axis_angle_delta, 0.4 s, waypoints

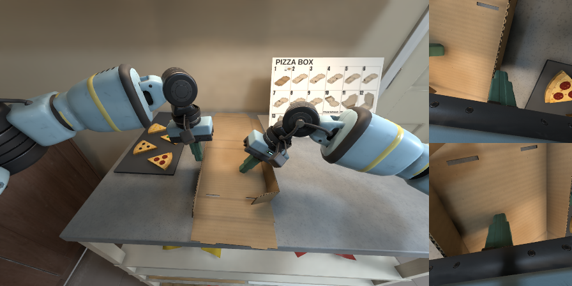R 531 -72 16, 3 50 -87, 3 87 50, 0. L 541 67 51, 0 -14 -99, 4 99 -14, 0. Base. Head 3 39. Camera 222 4 362, 78 4 -63, 5 -100 0

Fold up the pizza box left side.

right position: 0.0 0.1 -1.1; rotation: -0.61 0.75 0.26 0.7
left position: 0.1 -3.0 -2.5; rotation: -1.00 0.06 -0.02 5.7
base: 0.0 0.0 0.0
head: -0.1 -0.1
